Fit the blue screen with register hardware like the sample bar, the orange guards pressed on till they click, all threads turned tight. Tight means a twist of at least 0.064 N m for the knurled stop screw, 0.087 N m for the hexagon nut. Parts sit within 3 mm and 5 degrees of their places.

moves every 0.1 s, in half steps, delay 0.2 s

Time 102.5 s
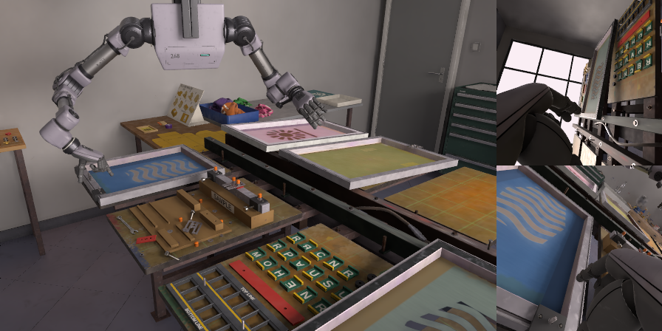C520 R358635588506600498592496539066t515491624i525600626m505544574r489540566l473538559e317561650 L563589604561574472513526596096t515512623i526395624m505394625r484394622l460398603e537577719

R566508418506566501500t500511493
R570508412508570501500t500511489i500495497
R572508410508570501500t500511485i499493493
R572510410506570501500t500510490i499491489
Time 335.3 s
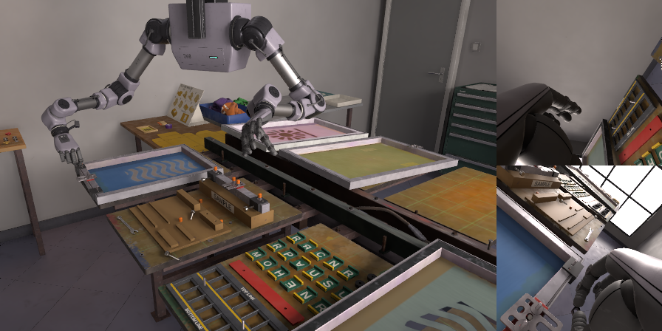C520 R327636617508600498559493420000t515535608i521554610m505545564r488542557l472540552e355576699 L509589527529574439572526565096t515512623i526395624m505394625r484394622l460398603e563577632

R505504514499578492500
R505504514499580492500
R505504514499578492500
R505504514497580490500
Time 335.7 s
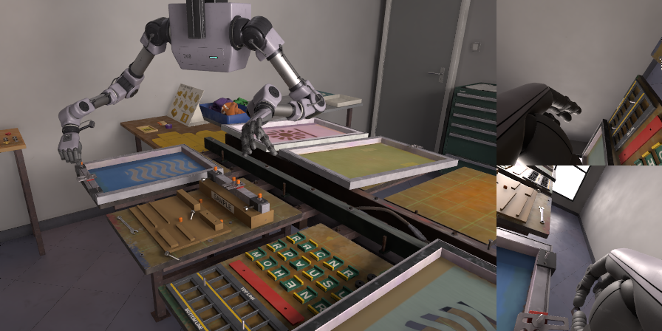C520 R328636620512599491507491401000t515535608i521554610m505545564r488542557l472540552e358572716 L509589527529574439572526565096t515512623i526395624m505394625r484394622l460398603e563577632

R505504514499580492500
R505504514499578492500
R505504514499580492500
R505506514501580492500
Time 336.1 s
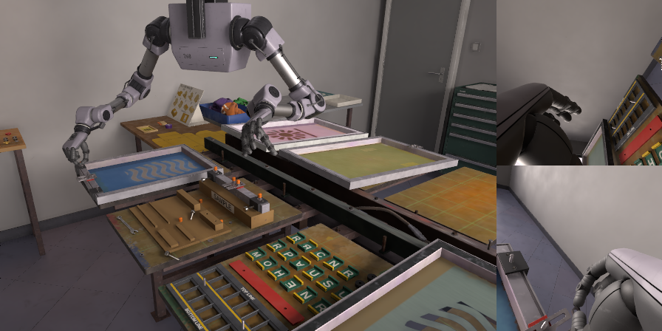C520 R329637623512598484453491412000t515535608i521554610m505545564r488542557l472540552e371577723 L509589527529574439572526565096t515512623i526395624m505394625r484394622l460398603e563577632

R505506514501580492500
R505504514501580492500
R505504514501578492500
R505504512501578490500
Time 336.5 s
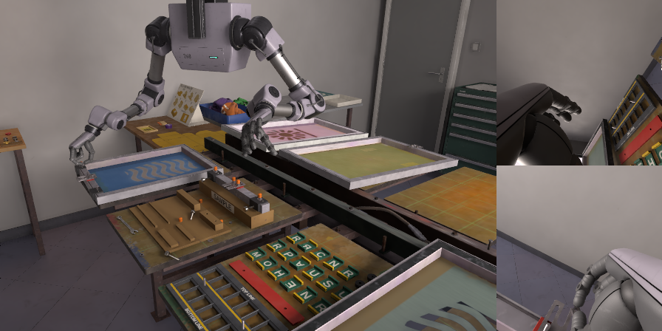C520 R330638625508597478413496451000t515535608i521554610m505545564r488542557l472540552e387585720 L509589527529574439572526565096t515512623i526395624m505394625r484394622l460398603e562577632

R505506512501574490500
R505506511501568492500
R503510508503548494500
R503514506502530496500
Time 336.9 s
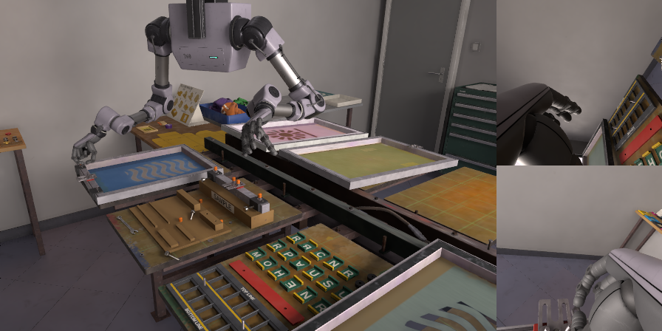C520 R331638628502597474400502503000t515535608i521554610m505545564r488542557l472540552e399591710 L509589527529574439572526565096t515512623i526395624m505394625r484394622l460398603e562577632

R500510504502516498500
hold
hold
hold
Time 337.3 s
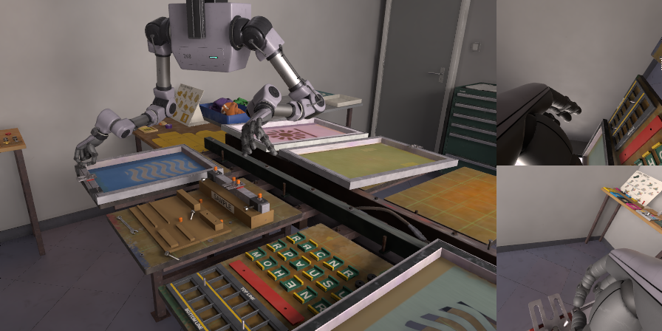C520 R331641630498597475404505527000t515535608i521554610m505545564r488542557l472540552e402594703 L509589527529574439572526565096t515512623i526395624m505394625r484394622l460398603e562577632

hold
hold
R502500498
hold
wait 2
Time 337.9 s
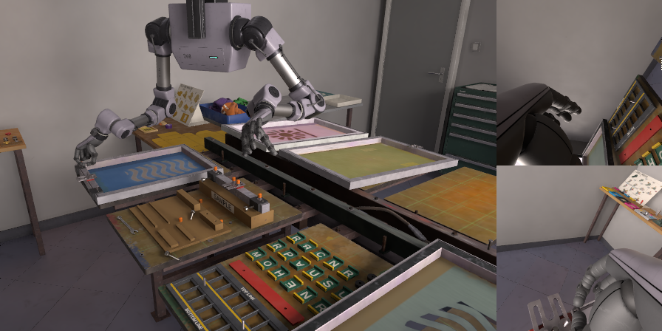C520 R331641629498597475404505528000t515535608i521554610m505545564r488542557l472540552e402594703 L509589527529574439572526565096t515512623i526395624m505394625r484394622l460398603e562577632

R500510498
R500520498
R502520498
R502516500
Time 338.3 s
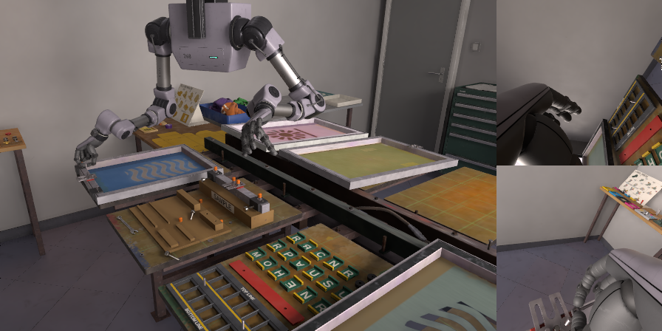C520 R331642629498597475404505528000t515535608i521554610m505545564r488542557l472540552e402594702 L509589527529574439572526565096t515512623i526395624m505394625r484394622l460398603e562577632

R500512500
R500508500
R500504500
hold
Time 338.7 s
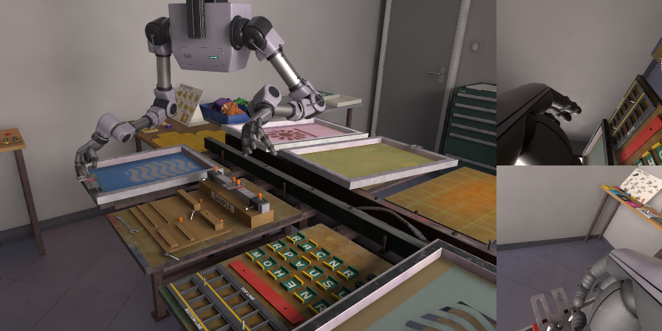C520 R331645629498597475404505528000t515535608i521554610m505545564r488542557l472540552e403594702 L509589527529574439572526565096t515512623i526395624m505394625r484394622l460398603e562577632

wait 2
R500502500
R500506500
R500508500
R500508500
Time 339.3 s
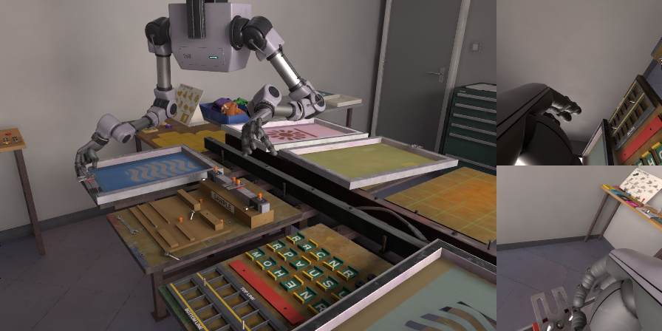C520 R331646629498597475404505528000t515535608i521554610m505545564r488542557l472540552e403594702 L509589527529574439572526565096t515512623i526395624m505394625r484394622l460398603e562577632

R500512500
R500518500
R500514500
hold
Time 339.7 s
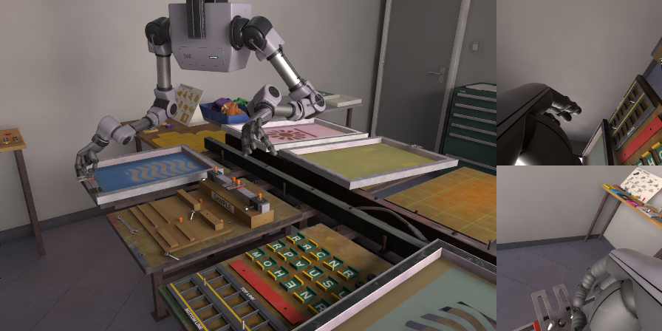C520 R331648629498597475404505528000t515535608i521554610m505545564r488542557l472540552e403594701 L509589527529574439572526565096t515512623i526395624m505394625r484394622l460398603e562577632

hold
Rt501503499
Rt500501500i500499500
Rt500499500i500501500
hold
Rt500498500i500502500
Rt500497500i500505500m500499503r500499503l500499502
Rt500498500m500500506r500499505l500499504
Rt501500500m500499507r500499505l500498505
R500500500504500498500m500500506r500499505l500499505
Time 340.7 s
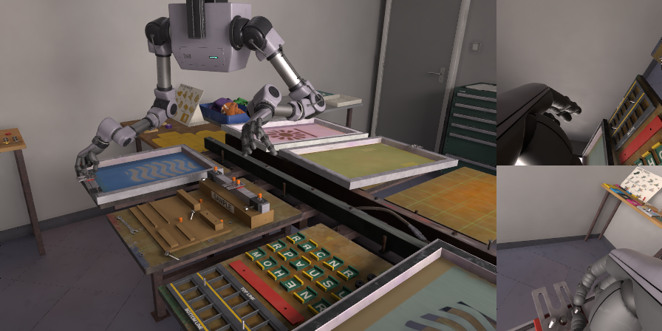C520 R331649629498597475404505528003t515533608i522558610m505544566r488542559l473539553e403594701 L509589527529574439572526565096t515512623i526395624m505394625r484394622l460398603e562577632

R500500500516498497500m500500504r500499504
R498500496528498497500m500500503r500499503l500500502
R499500494532500497500
R500500496532500497500r500500501
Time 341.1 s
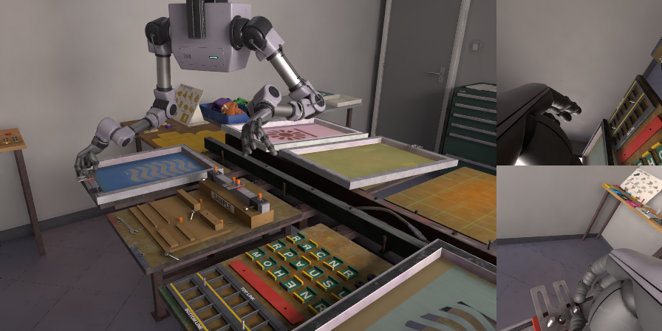C520 R331649629499598482404504527004t516533608i522560610m505544573r489540565l473538559e403595699 L509589527529574439572526565096t515512623i526395624m505394625r484394622l460398603e562577632

R502500498522496500500
R500500500508486501500
R500502500502448500500
R496500500500408500500
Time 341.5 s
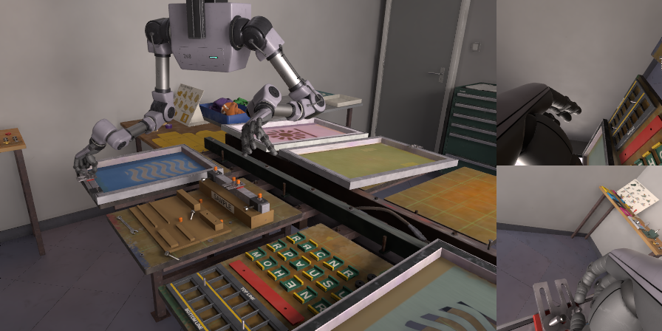C520 R331649629500600500403500526003t516533608i522560610m505543574r489540566l473538559e403596689 L509589527529574439572526565096t515512623i526395624m505394625r484394622l460398603e562577632

R496500500500386500500
R498498498498378500500
R498498496498376500500
R498498496498376498500
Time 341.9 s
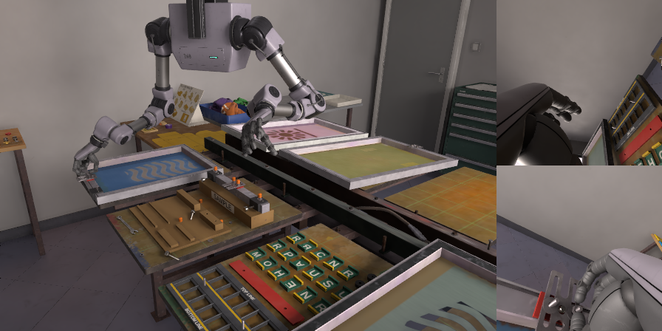C520 R331650629500600502407501464003t516533608i522560610m505543574r489540566l473538559e400594703 L509589527529574439572526565096t515512623i526395624m505394625r484394622l460398603e563577632

R498498496498382498500
R500496496496388498500
R502496496496424500500
R500496498
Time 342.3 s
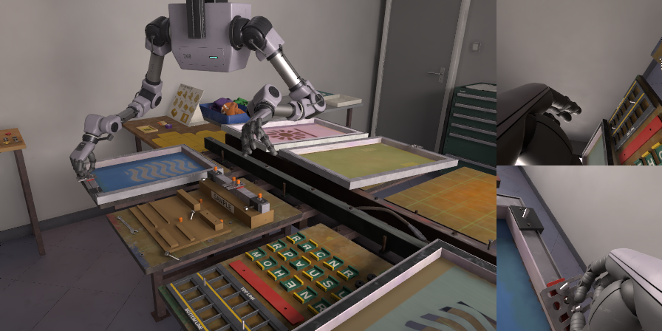C520 R331650628499600502466502406003t516533608i522560610m505543574r489540566l473538559e383585717 L509589527529574439572526565096t515512623i526395624m505394625r484394622l460398603e563577632

R502500498498494498500
R500500500
hold
Rt500501500i500499500
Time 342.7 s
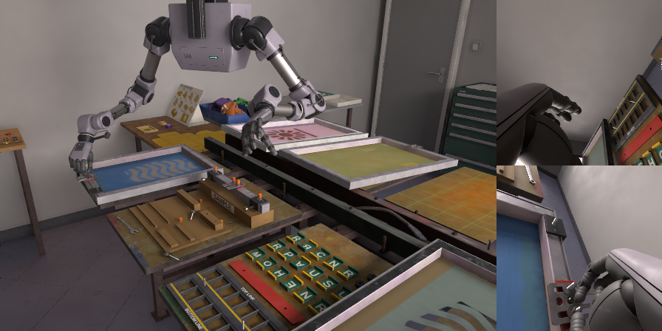C520 R331649628499600500489500401003t516533608i522560610m505543574r489540566l473538559e373581719 L509589527529574439572526565096t515512623i526395624m505394625r484394622l460398603e563577632

R500500500500492498500t500505500i500495500
R500500500500484500500
R500500500500490500500t500499500i500495500
R502500498500504500500t500499500i500499500
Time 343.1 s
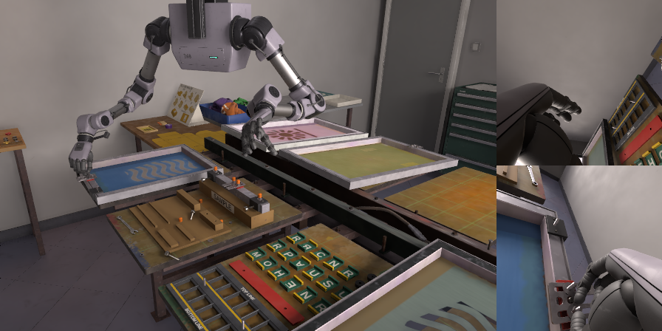C520 R331649628500600501493500400000t516535608i522557610m505543574r489540566l473538559e373580719 L509589527529574439572526565096t515512623i526395624m505394625r484394622l460398603e562577632

R500502500500544500500t500502498i500497498m500500499r500500499
R500502504500586500500t501505498i500497497m500500497r500500497l500500498
R504502504500612500500t501506498i500496498
R502502504500622500500i499495497m500500497r500500497l500500497
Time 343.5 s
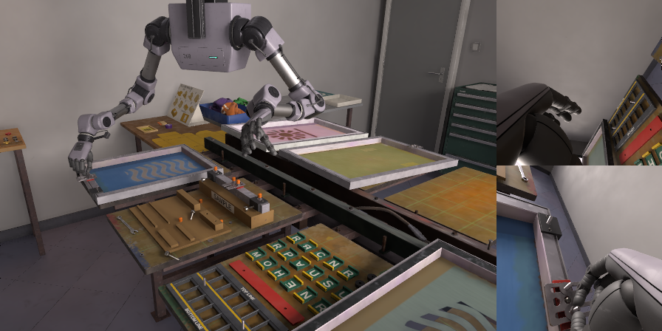C520 R330649628500600501476501403000t515534608i522555609m505543574r489540566l473538559e374581719 L509589527529574439572526565096t515512623i526395624m505394625r484394622l460398603e562577632

R502502504500624500500t501506498i499494497m500500497r500500497
R502502504502626500500t502507497m500500497l500500498
R504502502502628502500i499494497m500500497r500500497l500500498
R504502500502628502500t502508497i499493497m500500497r500501497l500500498
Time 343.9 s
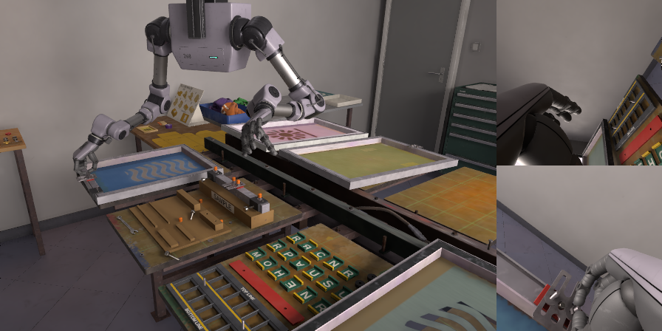C520 R331649629501600500411501454000t515535608i522555609m505544570r489540562l473538556e394591711 L509589527529574439572526565096t515512623i526395624m505394625r484394622l460398603e562577632

R504502498502626502500i499493496m500500497l500501498
R504502498502624500500
R504502498502590500500t503509496m500500497r500501498l500501498
R502502498502546500500
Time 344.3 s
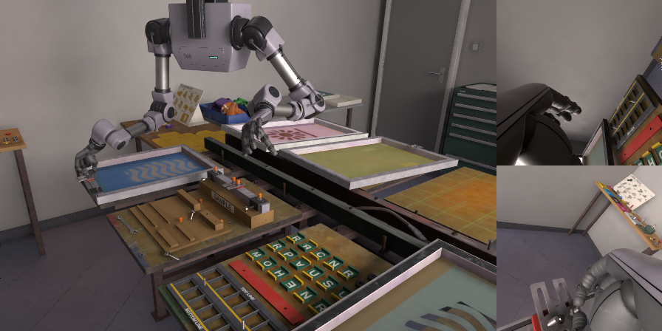C520 R332649630501600500408501540000t514535608i522554609m505544566r488541558l473538554e402596689 L509589527529574439572526565096t515512623i526395624m505394625r484394622l460398603e562577633

hold
Rm500501499r500501499l500501499
Rt503508496i500494496
R500502498500498500500t501504499i500497499
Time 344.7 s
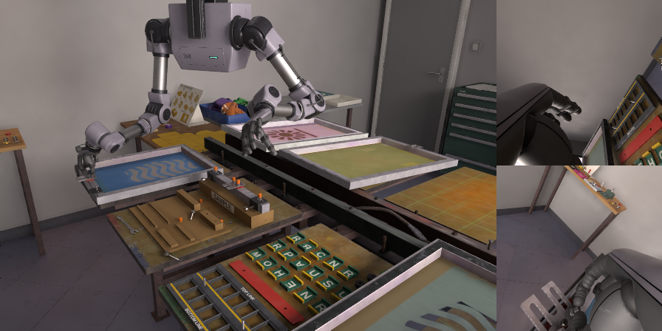C520 R332649629501600500425501566000t514535608i522554609m505544564r488542557l473539552e400596678 L509589527529574439572526565096t515512623i526395624m505394625r484394622l460398603e562577632

R500502498500494500500t500499500i500500501m500499501r500499501l500499501
R498502498500462500500i500501500
R496502498500418500500
R498504502500388500500t500498500i500502500
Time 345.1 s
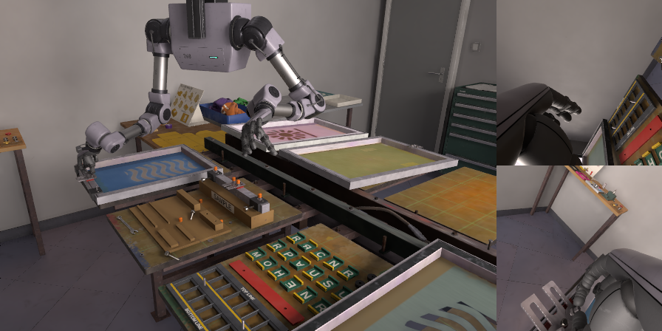C520 R332649629501600500423501563000t514535608i522555610m505544563r488542557l472539552e400596678 L509589527529574439572526565096t515512623i526395624m505394625r484394622l460398603e562577632

R498502502500380500500t500497500i500503500
R496500500500382500500t500497500i500503500
R496498498498382500500t500499500
R498498498498382500500t500501500i500502500m500500504r500499503l500499502
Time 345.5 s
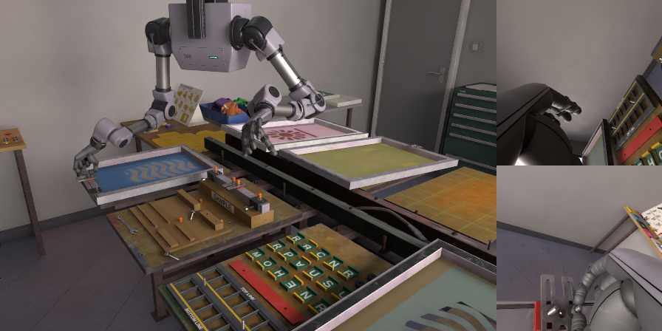C520 R331650629501600501400501492003t514533608i522557609m505543564r488542557l473539552e402595695 L509589527529574439572526565096t515512623i526395624m505394625r484394622l460398603e563577632

R498498496498382500500t501501500m500500506r500499505l500499505
R499498494498384500500m500500506r500499506
R498498496496382500500m500500506r500499505l500500504
R500496498496412500500r500499504l500500503
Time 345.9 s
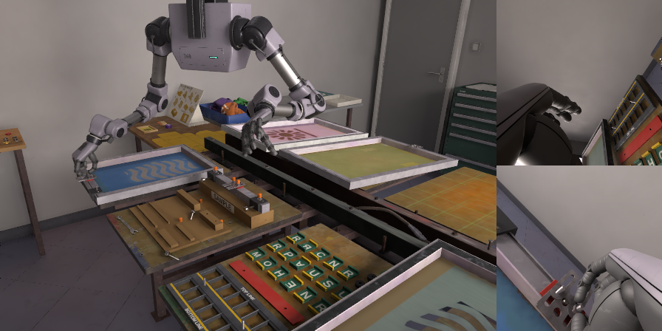C520 R331650628500600502438502421004t515533608i522560609m505543568r489541561l473538556e391589713 L509589527529574439572526565096t515512623i526395624m505394625r484394622l460398603e563577632

R500496498498458500500m500500503
hold
hold
hold
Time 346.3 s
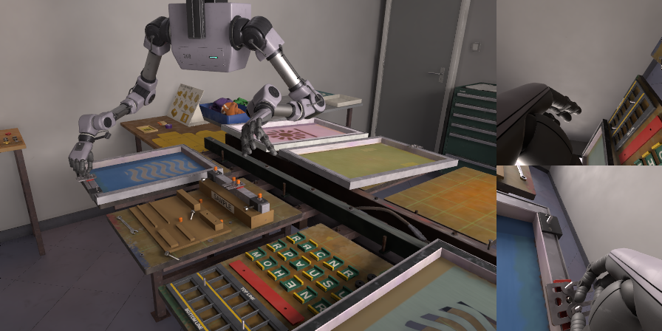C520 R331649628499600501483501401004t515533608i522560609m505543573r489540565l473538559e375582718 L509589527529574439572526565096t515512623i526395624m505394625r484394622l460398603e563577632

R500500500500502498500t500504500i500496500
R500500498t500505500i499495500
R500500498500504500500
R500500500500514500500t500499500i499495500
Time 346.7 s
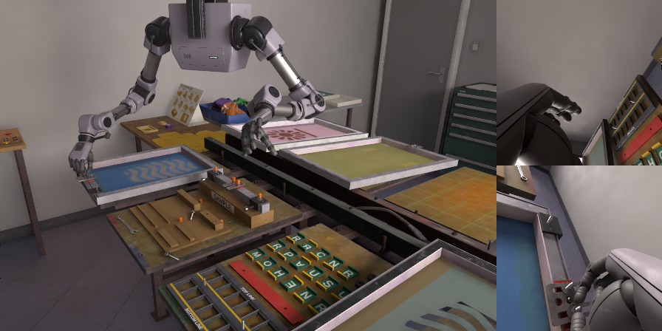C520 R331649628500600501483501402001t515534608i522558609m505543574r489540566l473538559e375581718 L509589527529574439572526565096t515512623i526395624m505394625r484394622l460398603e562577632

R500502500500552500500i500499500
R500502502500590500500t501503498i500497498
R503504506500614500500t501505498m500500498r500501498l500500498
R501502506500620502500t501506498i500496498m500500497r500500497
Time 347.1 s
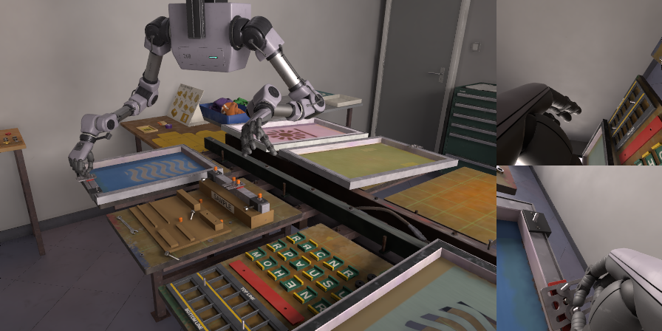C520 R330649628500600501460501408000t515534608i521554610m505543574r489540566l473538559e379583718 L509589527529574439572526565096t515512623i526395624m505394625r484394622l460398603e562577632

R502502504502620502500t501506498i499494497m500500497l500500497
R504502504502616502500m500500497r500500497
R504502502502620500500t501507497i499493496m500500497r500500497l500500498
R504502502502618500500t502508497m500500497l500500498
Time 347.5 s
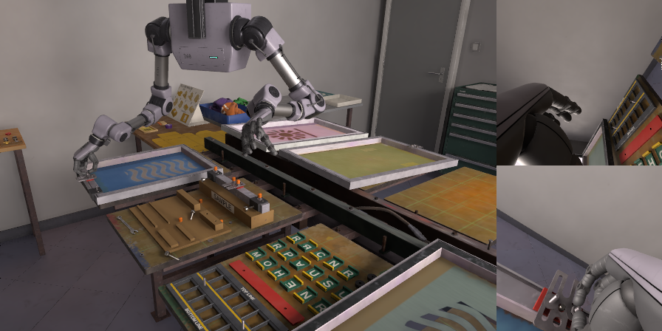C520 R331649629501600500405501467000t515535608i522555610m505543571r489540563l473538557e397592707 L509589527529574439572526565096t515512623i526395624m505394625r484394622l460398603e562577632

R506504503502618500500t503509496i500492495m500500497r500500497l500500498
R506502503502610500500
R504502500502574500500m500500497r500501498l500501498
hold
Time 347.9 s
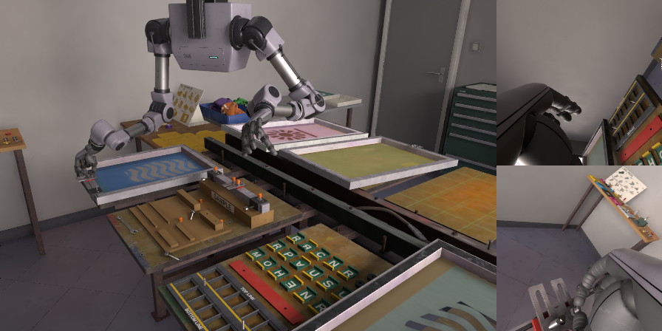C520 R331649629501600499412501548000t514535608i522554609m505543567r489540559l473538555e402596686 L509589527529574439572526565096t515512623i526395624m505394625r484394622l460398603e562577632

hold
Rm500501498r500501498l500501498
Rt503507497i500494497m500501499r500501499
R500502498500498500500t501502499i500498499l500499500
R498502498500488500500t500499500i500501500m500499501r500499501l500499501
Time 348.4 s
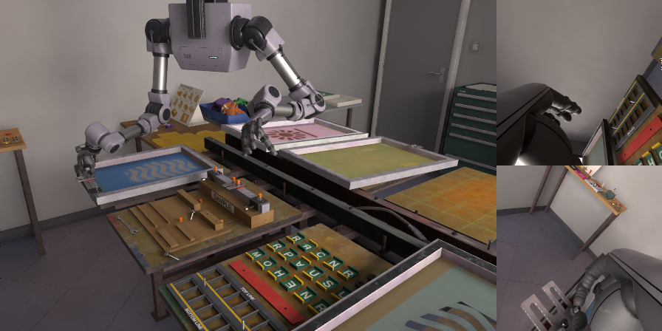C520 R332649629501600500425501566000t514535608i522554609m505544564r488541557l473539552e400596678 L509589527529574439572526565096t515512623i526395624m505394625r484394622l460398603e562577632

R498502498500450500500
R496502498500410500500t500498500i500501500
R498502502500390500500i500502500
R496500500500382500500t500497500i500503500
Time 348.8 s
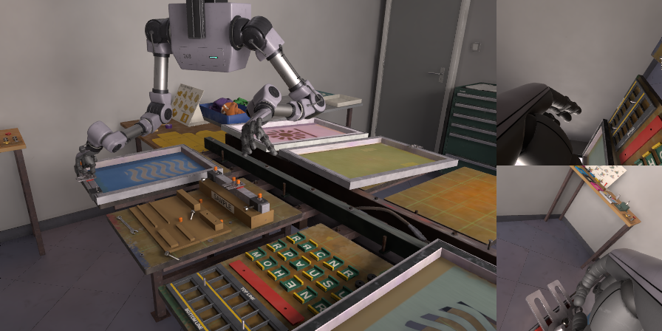C520 R331649628501600500412501548000t514535608i522555609m505543564r488541558l473538552e401596681 L509589527529574439572526565096t515512623i526395624m505394625r484394622l460398603e562577632

R496500498500384500500t500498500
R496500498498382500500t501500500i500502500m500500502r500500502l500500502
R498498498498382500500i500502500m500500506r500500505l500500504
R498498496498384500500m500500506r500499506l500499505
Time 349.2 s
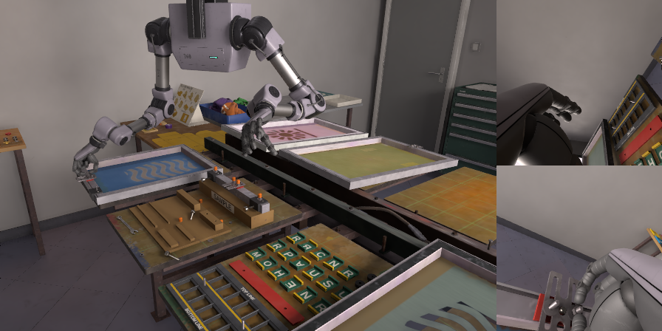C520 R331650628501600502405501469004t514532608i522558609m505543564r488541558l473538553e400594701 L509589527529574439572526565096t515512623i526395624m505394625r484394622l460398603e563577632

R500498496496384500500m500500506r500500505l500499504
R500498496496392500500t501500500m500501504r500500504l500500503
R500496498496428500500l500500502
Rm500500502
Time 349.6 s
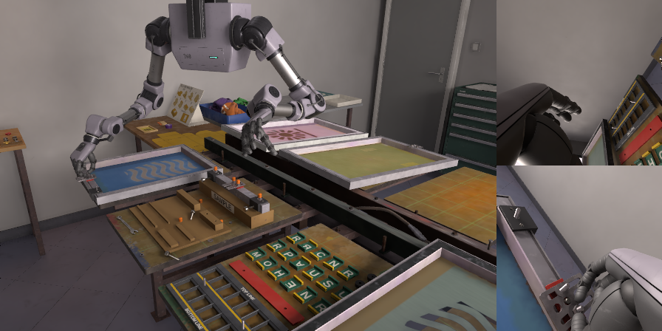C520 R331650628499600502458501409003t515533608i522560609m505543572r489540564l473537558e385586716 L509589527529574439572526565096t515512623i526395624m505394625r484394622l460398603e563577632

Rm500500501
R500500500
Rt500502500i500499500
Rt500505500i500496500
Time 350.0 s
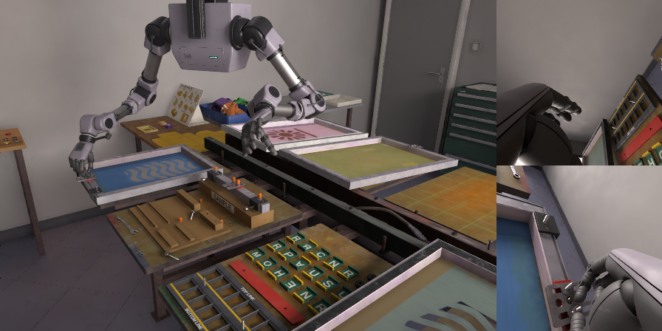C520 R331649627499600500478500402004t516533608i522560609m505543574r489540566l473537559e376582718 L509589527529574439572526565096t515512623i526395624m505394625r484394622l460398603e563577632

R502500500502502500500
R502500500502504500500t500499500i500496500
R502500498500512500500i500496500
R500502500500550500500i499496501
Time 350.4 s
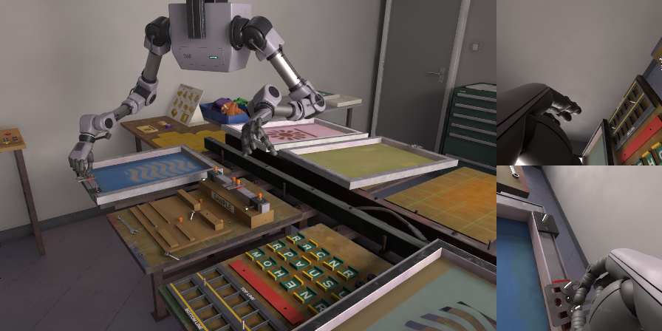C520 R331649628499600501477501403000t515536609i522557609m505543574r489540566l473537559e376582718 L509589527529574439572526565096t515512623i526395624m505394625r484394622l460398603e562577632

R500502504500588500500i499495500
R503502506500612500500t500503499i500499499
R503502506500614500500t501506498i500496496m500500498r500500498l500500498
R503504506502618500500t501507498i500495496m500500497r500500497
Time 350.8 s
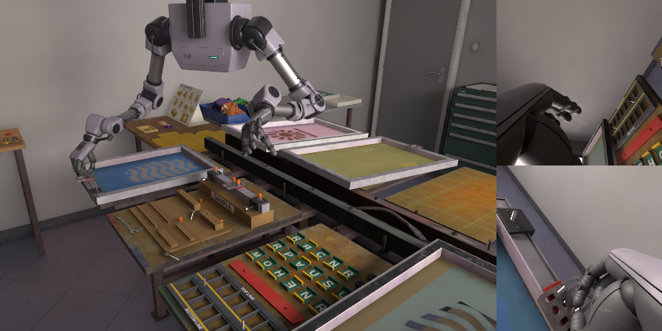C520 R330649628500600501440501420000t515533608i521554611m505543574r489540566l473537559e385586716 L509589527529574439572526565096t515512623i526395624m505394625r484394622l460398603e562577632

R503502506502618502500t501507498i499492496m500500497l500500497
R504502504502614502500i499492496m500500497r500500497
R506504505502618500500t502508497m500500497r500500497l500500498
R506504505502616500500t502508496i499491495m500500497l500500498
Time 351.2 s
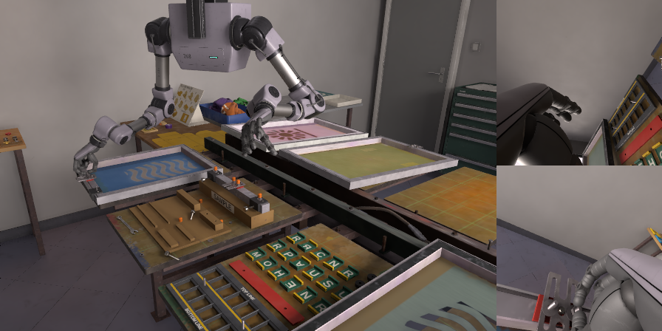C520 R331649629501600500401501490000t515536608i522555610m505544571r489540563l473537557e400594702 L509589527529574439572526565096t515512623i526395624m505394625r484394622l460398603e562577632

R506504503502606500500m500500497r500500497l500500498
R504504502504570500500
Ri499492495m500500497r500501497l500501498
hold
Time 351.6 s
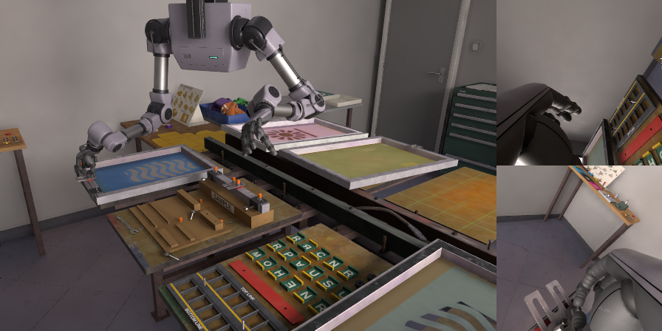C520 R331649629500600499421501561000t515535608i522554610m505544567r489540560l473537554e401596681 L509589527529574439572526565096t515512623i526395624m505394625r484394622l460398603e562577632

R502504502500500498500t502509496m500500497r500501498l500501498
hold
hold
R502504500500496500500t502507497i500494497m500501499r500501499l500501499
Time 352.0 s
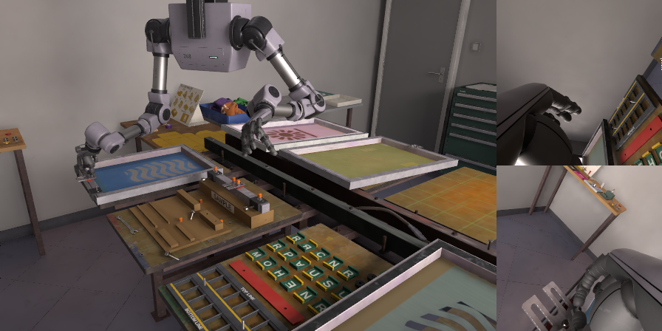C520 R332649629500600500425500566000t515535608i522554610m505544564r488541557l473538552e400596678 L509589527529574439572526565096t515512623i526395624m505394625r484394622l460398603e562577632

R500504500500486500500t501502499i500498499m500501500r500501500l500501500
R498504500500450498500t500499500i500501500m500500501r500500501l500500501
R498504500500410498500r500499501l500499501
R498504500500386500500t500499500i500502500
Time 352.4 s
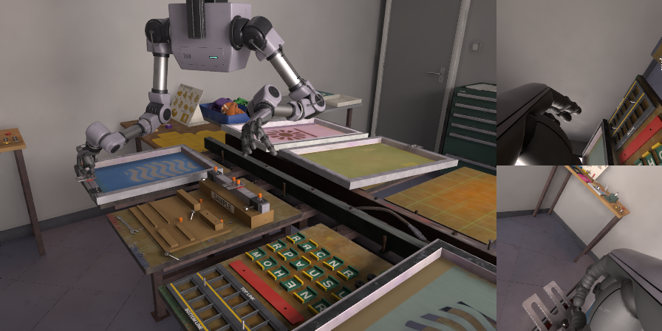C520 R331649629500600500420500560000t515535608i522554610m505544563r488542556l472539552e400596679 L509589527529574439572526565096t515512623i526395624m505394625r484394622l460398603e562577632

R498502500500380502500t500498500
R496500500500380500500t500497500i500503500
R496500498500380500500t500497500
R498498498498378500500t500499500i500503500m500500501r500500501l500500501
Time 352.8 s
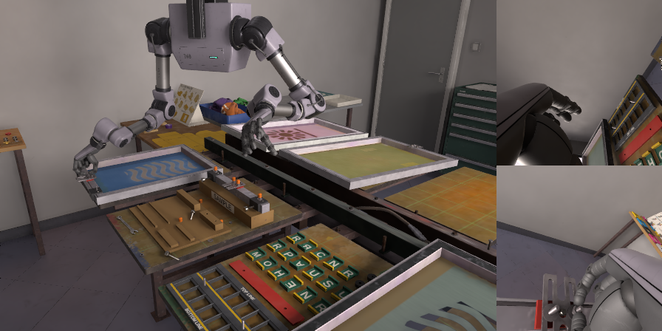C520 R331650628501600501401501488002t515533608i522556610m505544564r488541557l473538553e402595696 L509589527529574439572526565096t515512623i526395624m505394625r484394622l460398603e563577632

R500498496498378500500t500501500i500502500m500499505r500499505l500499504
R498498496498384500500m500499507r500499506l500499505
R498498496496390500500m500500506r500499506l500499505
R500496496496424500500m500501505r500500504l500500503
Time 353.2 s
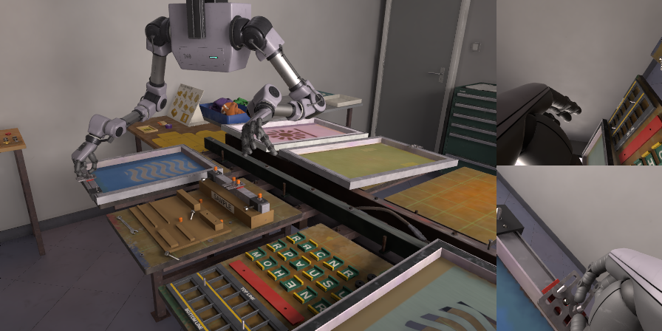C520 R331650628500600502443502418004t515532608i522560610m505543567r489541560l473538555e389588714 L509589527529574439572526565096t515512623i526395624m505394625r484394622l460398603e563577632

R500496498r500500503
Rt501500500m500500502
Rm500500501l500500501
hold
